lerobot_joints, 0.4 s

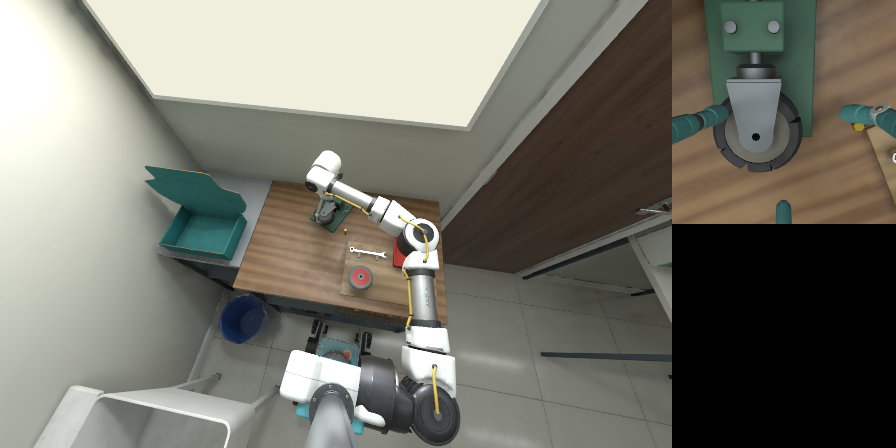R joints 100 -3 -87 71 94 -94 -144, 617 165 120, -1 1 -100, -78 -62 0, 113, tips 0 -63 200, 55 31 200, -55 31 200. Torso joints 302. Camera 108 12 969, 47 11 -87, 23 -97 0
{"j1.pos": 99.5, "j2.pos": -3.0, "j3.pos": -87.3, "j4.pos": 71.0, "j5.pos": 94.4, "j6.pos": -93.8, "j7.pos": -144.2, "grip.pos": 65, "thumb_x.pos": 0.0, "thumb_y.pos": -63.1, "thumb_z.pos": 199.7, "index_x.pos": 54.5, "index_y.pos": 31.3, "index_z.pos": 199.6, "middle_x.pos": -54.7, "middle_y.pos": 31.2, "middle_z.pos": 199.6, "t1.pos": 301.9}

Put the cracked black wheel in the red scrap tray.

{"j1.pos": 99.2, "j2.pos": -8.8, "j3.pos": -88.0, "j4.pos": 62.1, "j5.pos": 93.8, "j6.pos": -93.5, "j7.pos": -147.4, "grip.pos": 65, "thumb_x.pos": 0.0, "thumb_y.pos": -63.7, "thumb_z.pos": 199.7, "index_x.pos": 54.9, "index_y.pos": 31.4, "index_z.pos": 199.6, "middle_x.pos": -55.0, "middle_y.pos": 31.4, "middle_z.pos": 199.6, "t1.pos": 301.5}
